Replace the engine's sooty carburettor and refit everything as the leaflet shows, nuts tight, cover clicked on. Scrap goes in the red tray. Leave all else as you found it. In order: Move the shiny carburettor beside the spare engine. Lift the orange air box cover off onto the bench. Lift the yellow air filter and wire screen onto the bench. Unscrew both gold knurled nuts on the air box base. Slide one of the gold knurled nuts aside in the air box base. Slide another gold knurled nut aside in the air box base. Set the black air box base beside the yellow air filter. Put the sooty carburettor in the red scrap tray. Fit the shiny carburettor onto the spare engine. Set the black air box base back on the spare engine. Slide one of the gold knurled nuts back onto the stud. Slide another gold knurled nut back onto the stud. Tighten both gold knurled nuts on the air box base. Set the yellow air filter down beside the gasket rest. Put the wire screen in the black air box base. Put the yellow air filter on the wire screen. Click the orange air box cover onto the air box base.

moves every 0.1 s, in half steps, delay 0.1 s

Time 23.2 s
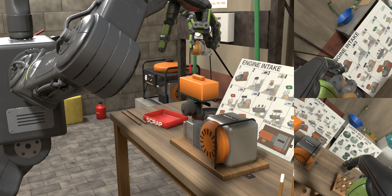C515 R520519430500600500593500537096t515488623i523606624m506606625r490540567l479539560e481514360 L551532564504600508401505486083t516501625i524403626m506403625r490457556l478458551e458516576

L496520500500510500500
L494548500500520500500
L496574504500528502500
L496586504500534502500
L496596500500536500500
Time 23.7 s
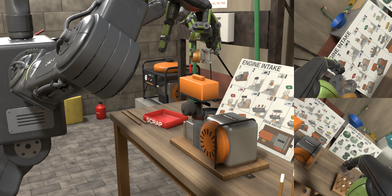C515 R520519430500600500593500537096t515488623i523606624m506606625r490540567l479539560e481514360 L551542564505600508400505499083t516501625i524403626m506403625r490457556l478458551e456523579

L496598498500536500500
L494600498500536502500e487556511
L494600500500536500500e494554506
L496600502500534500500e496552500
L496598500500532500500
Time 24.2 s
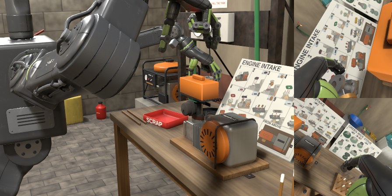C515 R520519430500600500593500537096t515488623i523606624m506606625r490540567l479539560e481514360 L551570564507600507406504533083t516501625i524403626m506403625r490457556l478458551e453539584

L496598498500530502500t501457495
L496594500500528500500
L496584500500522500500
L496570500502514500500
L496550500502508500500
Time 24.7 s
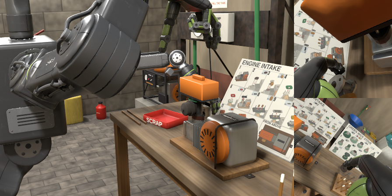C515 R520519430500600500593500537096t515488623i523606624m506606625r490540567l479539560e481514360 L551597564507600504418504557083t515501625i524403626m506403625r490457556l478458551e454553580

L496532500
L496514502
hold
hold
L498496500
hold
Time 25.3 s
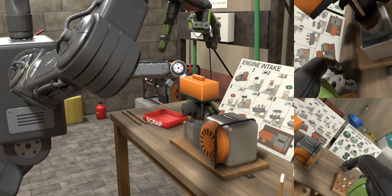C515 R520519430500600500593500537096t515488623i523606624m506606625r490540567l479539560e481514360 L551606563507600505420503560083t515501625i524403626m506403625r490457556l478458551e454557578

L498498500
L496500500
L496502500
L498502502500500498500
L498502502
L498502500
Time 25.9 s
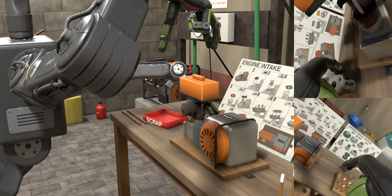C515 R520519430500600500593500537096t515488623i523606624m506606625r490540567l479539560e481514360 L551607563508600505420504560083t515501625i524403626m506403625r490457556l478458551e454558578

L498504500
L496506500
L496496500
hold
hold
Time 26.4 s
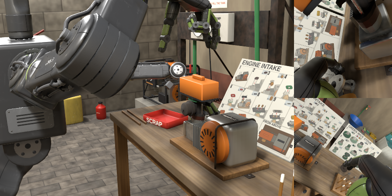C515 R520519430500600500593500537096t515488623i523606624m506606625r490540567l479539560e481514360 L551607563508600505420504560083t515501625i524403626m506403625r490457556l478458551e454558578

hold
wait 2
Lt502469499i499514502m500515500
Lt500491501i500504501m500504500
L496496502t500501500i500499500m500499500
L498492502t500503500i500497500m500497500
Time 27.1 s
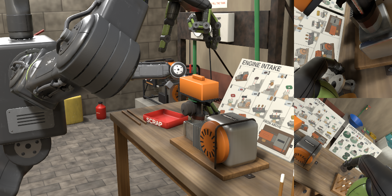C515 R520519430500600500593500537096t515488623i523606624m506606625r490540567l479539560e481514360 L551607563508600505420504560085t515502624i524402626m506403625r490457556l478458551e454558578

L498478502t500505500i500496500m500495500
L498460500t500509498i500493499m500491500r500501502l500501501
L496442502m500493500r500502506l500502505
L496426502t500504499m500497500r500502504l500502504
L498412498498498500500r500502506l501501506
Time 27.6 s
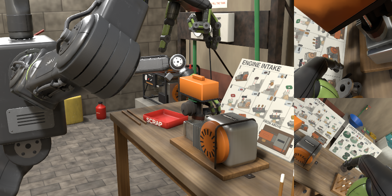C515 R520519430500600500593500537096t515488623i523606624m506606625r490540567l479539560e481514360 L550597564508600505420504560096t515512623i524396625m506393626r490458559l478460554e454555579

L498400496498496500500r500501505
L494398492500492502500l501500504e506446506
L493398488500488502500
L493400482498484500500r500500501
L491402477498480500500r500500501
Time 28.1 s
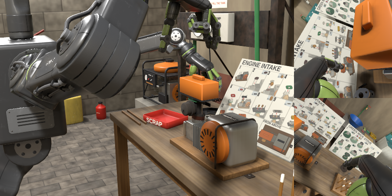C515 R520519430500600500593500537096t515488623i523606624m506606625r490540567l479539560e481514360 L550571561507600505416504554096t515512623i524396625m506394626r490460565l479461559e455542582

L488406469498472502500
L486408459498464504500
L483416447498456504500e509440486
L480426437496448502500
L478442431494442502500
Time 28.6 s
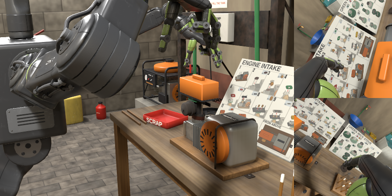C515 R520519430500600500593500537096t515488623i523606624m506606625r490540567l479539560e481514360 L546547549503600505403502523096t515512623i524396625m506394626r490460566l479461559e456528580

L476460430494438502500
L478476433494442502500
L480488439494448500500
L483498453496458500500
L486504469498470500500
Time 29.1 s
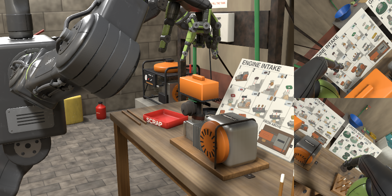C515 R520519429500600500593500537096t515488623i523606624m506606625r490540567l479539560e481514360 L541539531501600501405501470096t515512623i524396625m506394626r490460566l479461559e462518571

L491502483498484502500
hold
hold
L496498502
Lt500495502i500506501m500506500
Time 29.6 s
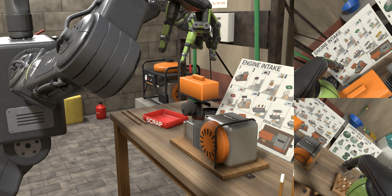C515 R520519430500600500593500537096t515488623i523606624m506606625r490540567l479539560e481514360 L540540528500600500408499460096t515512623i524396625m506394626r490460566l479461559e464517568

L496502502t500489502i500512501m500512500
L498506502t500489501i500510500m500511500
L498508502t500488500m500511500e498500502
L496508502t500491500i500507499m500512500
L496508502500498498500t500490500i500510500m500512500
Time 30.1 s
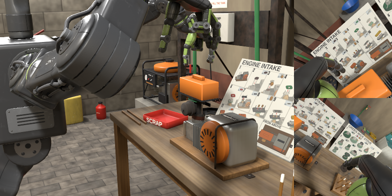C515 R520519430500600500593500537096t515488623i523606624m506606625r490540567l479539560e481514360 L540542528500600500408499461074t515498625i524408626m506409626r490460566l479461559e464517568

L498510502t500489500i500511500m500512500
L498512502t500490500i500511500m500512500
L496514502t500491500i500512500m500512500
L496514502t500491500i500510500m500506500
L496514502t500491500m500504500
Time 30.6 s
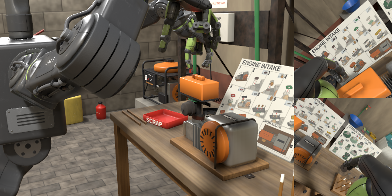C515 R520519430500600500593500537096t515488623i523606624m506606625r490540567l479539560e481514360 L540545528500600500408500460041t515483625i524426626m506428626r490460566l479461559e464519569

L496512504t500496499i500503499m500504499
L498510504500498500500t501485496i499509498m500510497r500500498l500500498
L498510502t501494499i500503500m500503499r500500499l500501500
L496510500t501485497i499507499m500505498r500500498l500500498
L496508500t499507502i501495501m500495502r500500501l500500501
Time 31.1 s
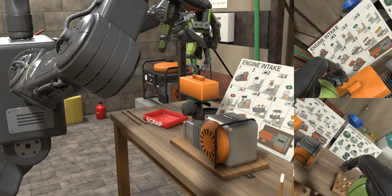C515 R520519430500600500593500537096t515488623i523606624m506606625r490540567l479539560e481514360 L540549528500600500409500459019t516469623i523435625m506435624r490460565l479461559e464521570

L498506502
L498506502r500500502
L496506502
L496504502
L498504502
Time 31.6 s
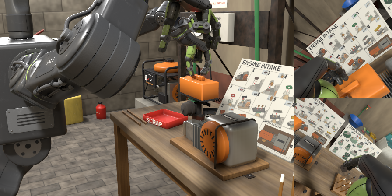C515 R520519430500600500593500537096t515488623i523606624m506606625r490540567l479539560e481514360 L540552528500600500409500459030t515476624i524431625m506431626r490460566l478461559e464523570

L498504500
L496504500
L496502502
L498502502
L498504502
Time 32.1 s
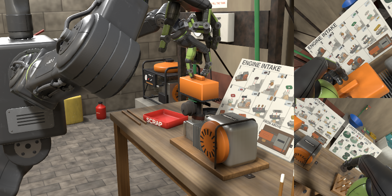C515 R520519430500600500593500537096t515488623i523606624m506606625r490540567l479539560e481514360 L540553528500600500409500459030t514476624i524431625m506431626r490460566l478461559e464523570

L496504502
hold
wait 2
L498498500t501494500i500505500m500506500
hold
Lt500494500i500505500m500506500
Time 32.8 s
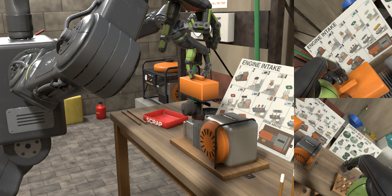C515 R520519430500600500593500537096t515488623i523606624m506606625r490540567l479539560e481514360 L540554528500600500409500459028t515475624i524431625m506432626r490460566l478461559e464524570

Lt500495500i500505500m500506500
Lt500496500i500505500m500506500
Lt500496500i500506500m500506500
Lt500495500i500506500m500501499
Lt500499500i499501500m500503499
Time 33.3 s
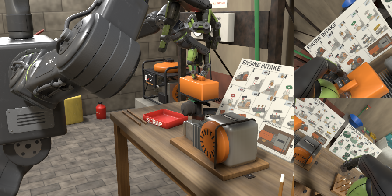C515 R520519430500600500593500537096t515488623i523606624m506606625r490540567l479539560e481514360 L540554528500600500409500459012t515467625i524440626m506440627r490460566l478461559e464524570

Lt501485495i498507497m500510496r500500499l500500499
Lt503470486i497515493m499517491r500500497l501500497
Lt505461478i496521490m499522487
Lt505462479r500500497
L496494502i497521491m499522488r500500497l501500498
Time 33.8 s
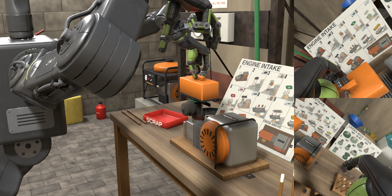C515 R520519430500600500593500537096t515488623i523606624m506606625r490540567l479539560e481514360 L540554528500600500409500459008t514464624i521441625m505441626r490460563l479461557e464524570

L496490504l501500498
L496486504m500522488r500500497l500500498
L496484500r500500497l500500498
L496480500
L496488500i495520491r500499497l500499498
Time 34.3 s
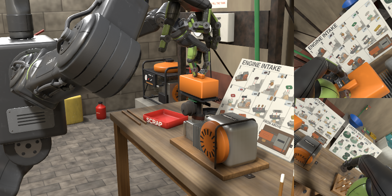C515 R520519430500600500593500537096t515488623i523606624m506606625r490540567l479539560e481514360 L540552528500600500409500459007t516464624i525442625m506442626r490460559l479461554e464523570

L498488502
L498488504
L498482504
L498474502r499499499l500499499
L496476500
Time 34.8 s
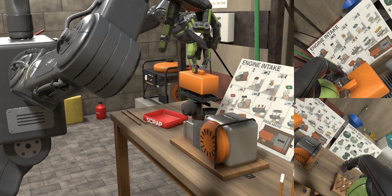C515 R520519430500600500593500537096t515488623i523606624m506606625r490540567l479539560e481514360 L540548528500600500409500459007t516464624i525442625m506442626r490459557l479460552e464522570

hold
Lr500498499
hold
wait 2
L498476502t504465482i496519492m499520490l500499500e498484496
L496456502t503471487i496516494m499516492e499468490
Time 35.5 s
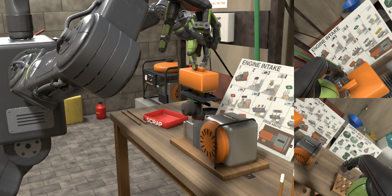C515 R520519430500600500593500537096t515488623i523606624m506606625r490540567l479539560e481514360 L540546528500600500409500459007t516464624i525442625m506442626r490457556l478459551e464520569

L488454495t502476490i496513495m499514493e498476492
L479468487t502479491i496511495m499513493e498486496
L461480476t501481493i498511496m501512494e496488500
L442494465t501482493i498510496m500511495e494494506
L430514458t501483494i498509497e498504506
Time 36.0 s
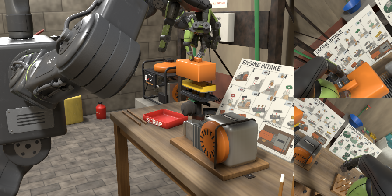C515 R520519430500600500593500537096t515488623i523606624m506606625r490540567l479539560e481514360 L536538525500600500409500459008t515465624i524442625m506442626r490457556l478458551e463515568

L430536456t501484494i498508497m499510496e500514508
L438560460t501484495m499509496
L448578469t501485495
L457588475498502502500i499507498
L465592480
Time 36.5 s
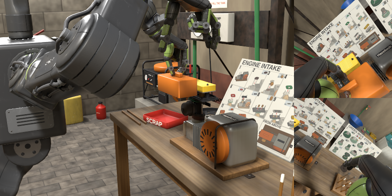C515 R520519429500600500593500537096t515488623i523606624m506606625r490540567l479539560e481514360 L519550514501600501409501459009t515466624i523442625m506442626r490457556l478458551e463520571

L473594486e504546502
L479596489t501485495m500508496
L484596493
L488596493
L490592497
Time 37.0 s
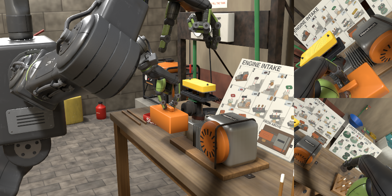C515 R520519430500600500593500537096t515488623i523606624m506606625r490540567l479539560e481514360 L513577510500600500409500459009t515466624i523442626m506442626r490457556l478458551e464535572

L492582498e498540498
L494562500
L496542500
L498528502
L498518502
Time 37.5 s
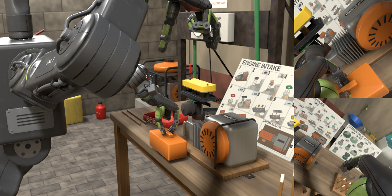C515 R520519430500600500593500537096t515488623i523606624m506606625r490540567l479539560e481514360 L512598509500600500409500459009t515466624i523442626m506442626r490457556l478458551e463545571

L498508502
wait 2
Lt500489497i500505498m500506498
Lt500496499i500502499m500502499
L498496502t500501500i500499500m500499500
L496492502t500503500i499497500m500497500
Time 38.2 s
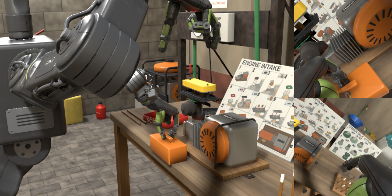C515 R520519430500600500593500537096t515488623i523606624m506606625r490540567l479539560e481514360 L513600509500600500409500459010t515467625i524441625m507442626r490457556l478458551e463547571

L496478502t500505500i500495500m500495500
L498458500t500516500i500484500m500482499r500502504l501502503
L498440500t500526500i500474500m500473499l500501503
L498424502i500477500m500477499r500502507l500501504e504454502
L498410502r500500504l500501502
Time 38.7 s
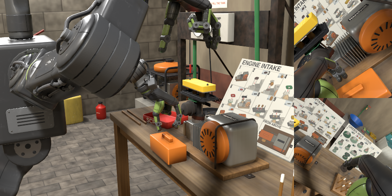C515 R520519430500600500593500537096t515488623i523606624m506606625r490540567l479539560e481514360 L512590509500600500409500459053t515487625i523420626m507419626r490459559l478459554e463543571

L502400504r500500502l501502504
L508400508r500500502
L519400515r500500502l501501503
L533408526r500500502e496448498
L546418535r500500502l500500502e494454500
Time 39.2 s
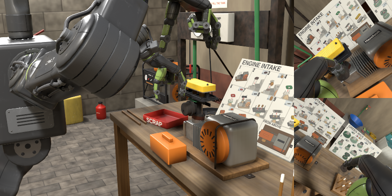C515 R520519430500600500593500537096t515488623i523606624m506606625r490540567l479539560e481514360 L516564512500600500409500459069t515495624i524412626m507411625r490459564l479461558e464529572

L558430543e496468498
L565444548r500501501e498476496
L569460548500498498500
L565474546502498498500
L552490539
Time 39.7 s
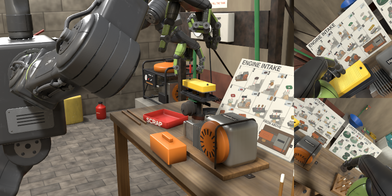C515 R520519430500600500593500537096t515488623i523606624m506606625r490540567l479539560e481514360 L533548524499600499409499459069t515495624i524412626m507411625r490460566l479461560e463520571

L535500526
L515502515
L502500506
hold
hold
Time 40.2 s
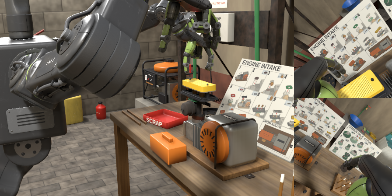C515 R520519430500600500593500537096t515488623i523606624m506606625r490540567l479539560e481514360 L540548528500600500409500459069t515495624i524412626m507411625r490460566l479461560e464520569

L498518500
L500538500
L500546500
L498540500
L496532500
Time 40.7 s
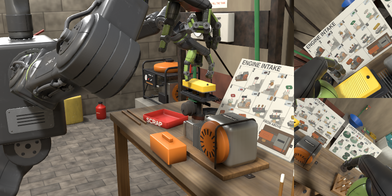C515 R520519430500600500593500537096t515488623i523606624m506606625r490540567l479539560e481514360 L540556528500600500409500459069t515495624i524412626m507411625r490460566l479461560e464524570

L496522500
L496510502e500500500
hold
hold
hold
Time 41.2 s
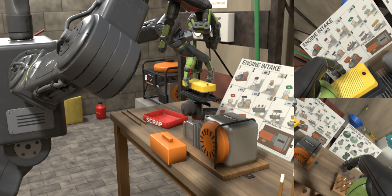C515 R520519430500600500593500537096t515488623i523606624m506606625r490540567l479539560e481514360 L540560528500600500409500459069t515495624i524412626m507411625r490460566l479461560e464527571

Lt500495500i500504500m500505500
hold
Li500504500m500505500
Lt500496500i500505500m500505500
Lt500496500m500505500
Lt500496500i500505500m500505500
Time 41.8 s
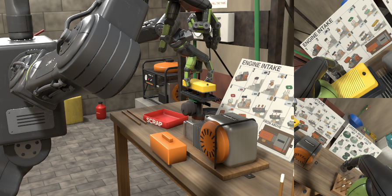C515 R520519430500600500593500537096t515488623i523606624m506606625r490540567l479539560e481514360 L540560528500600500409500459058t515490625i524417626m507417625r490460566l479461560e464527571

Lt500496500i500505500m500505500
Lt500496500i500505500m499500500
Lt500498500i500501500m500501500
Lt500491499i500504499m500504499r500500498l500499498
Lt501485498i499507499m500508498r500500497l501500497
Lt501483498i499509499m500509498r500500497l501499497
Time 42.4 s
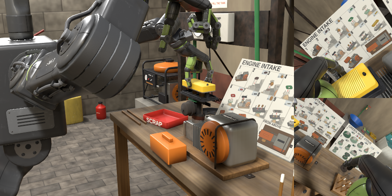C515 R520519430500600500593500537096t515488623i523606624m506606625r490540567l479539560e481514360 L540560528500600500409500459050t515486624i524421625m507421625r490460565l478461559e464527571

Lt501483497i499510499m499510498r500500497l501499497
L498484502r500500497
L498468502i499510499r500500497l500500498
L496458500r500500497l500500498
L494460502
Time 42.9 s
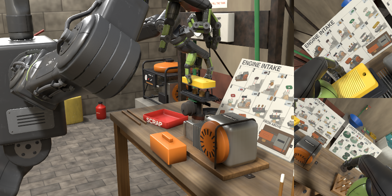C515 R520519430500600500593500537096t515488623i523606624m506606625r490540567l479539560e481514360 L540557528500600500409500459049t515486624i523422625m506422625r490460560l479460555e464525571

L479468509r500499497l500499498
L461478520
L438488530
L420498539t501482498m500509498r499499499l500499498
L411514543e442512565
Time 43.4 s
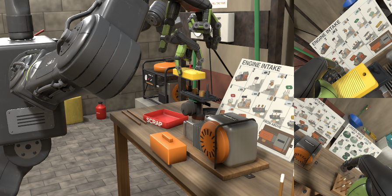C515 R520519429500600500593500537096t515488623i523606624m506606625r490540567l479539560e481514360 L530551533500600500409500459049t515486624i523422625m506422625r490459557l478459552e459523576

L409532543e436520564
L416552537t501482497r500498499e436530558
L426568534498500502500e441538547
L440582529e446542539
L451590523
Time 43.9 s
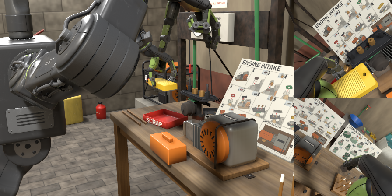C515 R520519430500600500593500537096t515488623i523606624m506606625r490540567l479539560e481514360 L509564543501600500409501459049t515486624i523422625m506422625r490457556l478458551e442529592

L459596518
L467600514
L475602509500502502500
L482600507
L488596503e484544501
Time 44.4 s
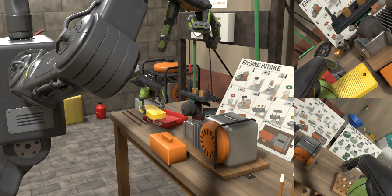C515 R520519430500600500593500537096t515488623i523606624m506606625r490540567l479539560e481514360 L500592547500600500409500459049t515486624i523422625m506422625r490457556l478458551e431543598

L492586502e490538497
L494568502e492530498
L496550502e494524498
L498532500e496516500
L498520500e498510500
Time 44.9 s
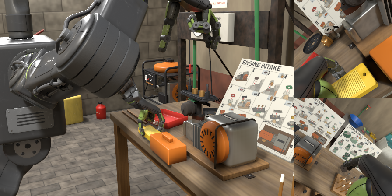C515 R520519430500600500593500537096t515488623i523606624m506606625r490540567l479539560e481514360 L499612547499600500409500459049t515486624i523422625m506422625r490457556l478458551e429553597

L496510500500500498500e498504500
hold
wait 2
L498504500t501486498i500507499m500506499
Lt500495500i500502500m500502500
L496502500t500501500i500499500m500499500
